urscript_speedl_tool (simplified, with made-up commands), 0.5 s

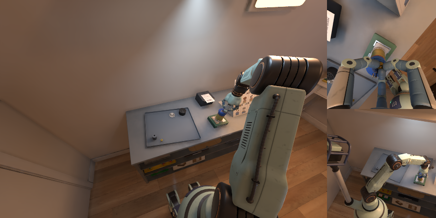R 447 583 513, 1 100 0, 29 0 -96, 9, tips 0 -13 133, 7 8 131, -11 8 133. Base. Camera 1516, 0 74 67, 100 0 0

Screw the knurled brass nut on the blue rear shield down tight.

speedl(in_tool([0.000, 0.000, 0.000, 0.01, 0.01, -0.32]), a=5)
rq_move(227)
set_thumb([-0.002, -0.037, 0.023])
set_index([0.039, 0.016, 0.024])
set_middle([-0.035, 0.046, 0.040])
set_base([0.000, 0.000, 0.000])
